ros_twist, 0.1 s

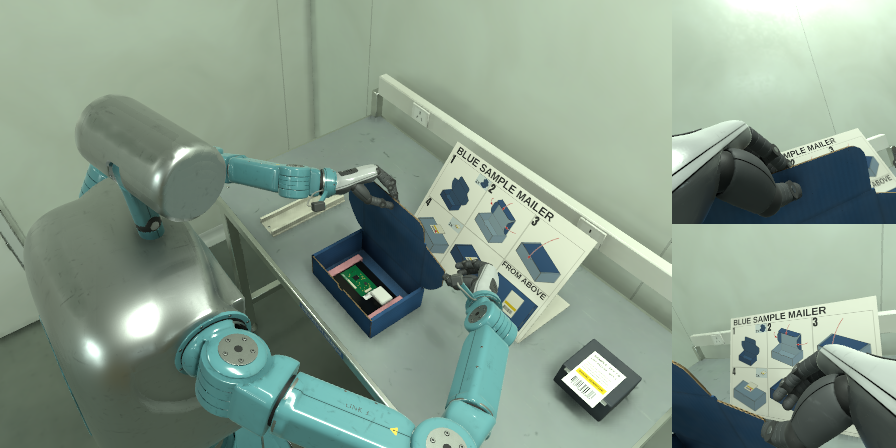R 580 -208 216, 1 82 -58, 100 -1 0, 24, tips 15 27 124, 21 66 125, 4 66 125. L 567 -8 276, 47 -58 -67, -81 1 -58, 0, tips 17 -41 123, 22 -55 126, 5 -52 124. Base. Camera -35 -616 1093, 41 55 -72, 80 -59 0

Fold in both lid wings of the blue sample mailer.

right_twist: {linear: {x: 0.000, y: 0.000, z: 0.000}, angular: {x: 0.00, y: 0.00, z: 0.00}}
right_gripper: {position: 0.024}
right_thumb: {thumb_x: 0.000, thumb_y: 0.000, thumb_z: 0.000}
right_index: {index_x: 0.000, index_y: 0.000, index_z: 0.000}
right_middle: {middle_x: 0.000, middle_y: 0.000, middle_z: 0.000}
left_twist: {linear: {x: -0.037, y: 0.000, z: -0.016}, angular: {x: -0.02, y: -0.69, z: -0.01}}
left_gripper: {position: 0.000}
left_thumb: {thumb_x: 0.000, thumb_y: 0.000, thumb_z: 0.000}
left_index: {index_x: 0.000, index_y: 0.000, index_z: 0.000}
left_middle: {middle_x: 0.000, middle_y: 0.000, middle_z: 0.000}
cmd_vel: {linear: {x: 0.000, y: 0.000}, angular: {z: 0.00}}
